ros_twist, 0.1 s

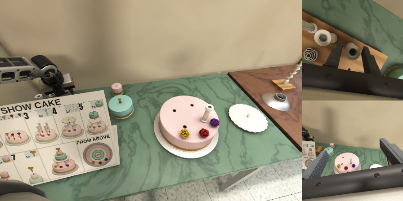R 259 -308 556, 76 63 -16, 65 -73 22, 110. L 449 548 121, 27 26 -93, 69 -72 0, 41. Base. Head 18 46. Camera 116 25 578, 66 21 -72, 31 -95 0

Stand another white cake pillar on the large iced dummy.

right_twist: {linear: {x: 0.000, y: 0.000, z: 0.000}, angular: {x: 0.00, y: 0.00, z: 0.00}}
right_gripper: {position: 0.110}
left_twist: {linear: {x: -0.001, y: 0.001, z: -0.004}, angular: {x: 0.00, y: 0.00, z: -0.04}}
left_gripper: {position: 0.017}
cmd_vel: {linear: {x: 0.000, y: 0.000}, angular: {z: 0.00}}
head: {pan: 0.00, tilt: 0.00}
